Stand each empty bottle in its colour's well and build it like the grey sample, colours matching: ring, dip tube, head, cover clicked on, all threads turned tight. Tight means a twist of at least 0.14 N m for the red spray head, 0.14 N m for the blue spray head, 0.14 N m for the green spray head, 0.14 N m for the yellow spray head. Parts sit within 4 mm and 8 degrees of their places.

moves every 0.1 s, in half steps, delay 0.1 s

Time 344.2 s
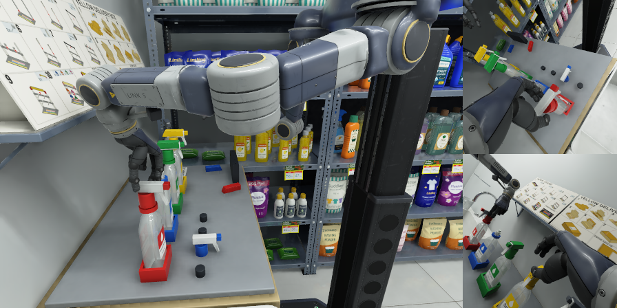C521 R468553496454577455445436447027t515526625i524567626m507568625r490540566l479539559e557567496 L446571382489596475463473411039t516480624i523426626m506427625r490459564l478461558e503512334

R502504494501498498500t500493500i500507500m500507500 L503490499
R504512485503490497500 L503470499r500500502
R506524472507484494500 L510456491500496500500
R503536462510478491500 L521454476503488499500
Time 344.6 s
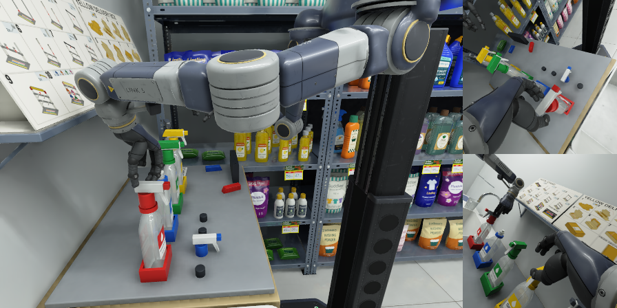C521 R468555494457578454446438443038t515520625i524573626m507574625r490540566l479539559e557567497 L446567381489596475463473411038t515480624i523427625m506427625r490459566l479461560e503511334

R498548454513474490500 L538468458508480497500
R497554446515470491500 L551488442512472497500e557514429
R497558446515468491500 L560506432512468497500e574524423
R498560449514468493500 L563512429512468497500e585534430
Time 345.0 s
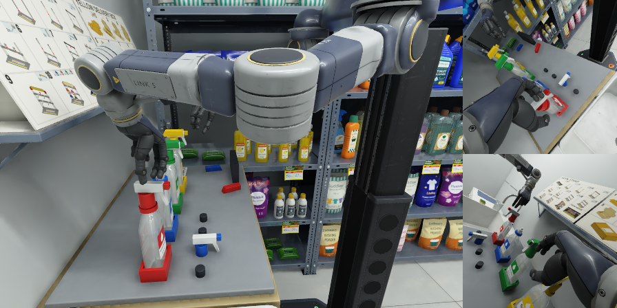C521 R467566484473585455456447427040t515519624i524574626m507575625r490540566l479539559e555566498 L454562372495598479478479405038t515480624i523427625m506427625r490459566l479461560e511511322

R503564458516468494500 L566514433514468497500e592538437
R510568467518470495500 L567514435513468499500e597534446
R516570478518470495500 L565514439513468499500e601534457
R523572486517468496500 L567514440513468501500e606536467
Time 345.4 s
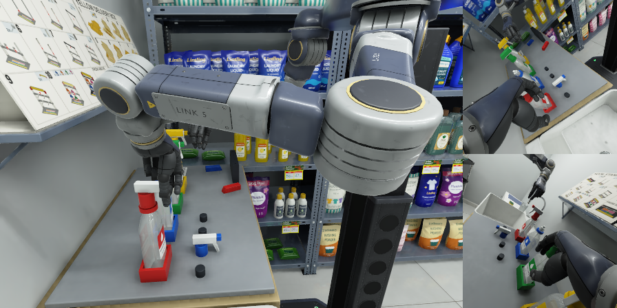C521 R469581475487591461473459413040t515519624i524574626m507575625r490540566l479539559e551565501 L468565357500599489502489401038t515480624i523427625m506427625r490459566l479461560e532519308

R531570498517468496500 L565514445511470500500e604534477
R536566507516470498500 L561514454509474499500
R539564515518470499500 L549514467508480501500
R544564519518468499500e502494512 L533518479506484501500
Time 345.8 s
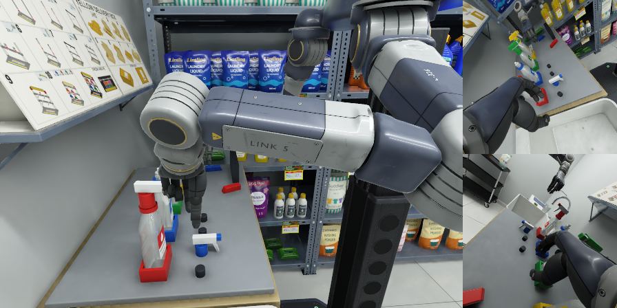C521 R476597475498596471494471404040t515519624i524574626m507575625r490540566l479539559e549564503 L482568346501600497524497403038t515480624i523427625m506427625r490459566l479461560e555526302

R544560523517468501500e505496513 L517518490504490500500
R545558528519468502500 L508510497
R548556529518468503500
R548552529515470504500
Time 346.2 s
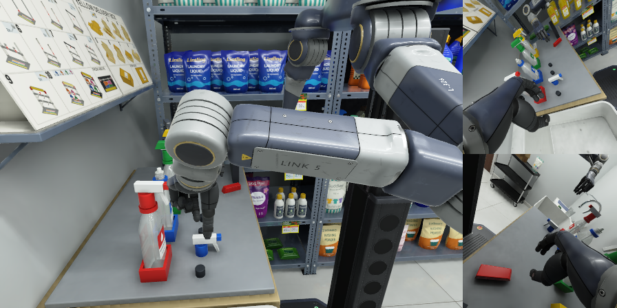C521 R486610481502599485518485403040t515519624i524574626m507575625r490540566l479539559e550563504 L485571344500600500530500404038t515480624i523427625m506427625r490459566l479461560e563530303

R546548529515472504500
R543544527515474504500
R535536524512478503500
R527528518509482504500
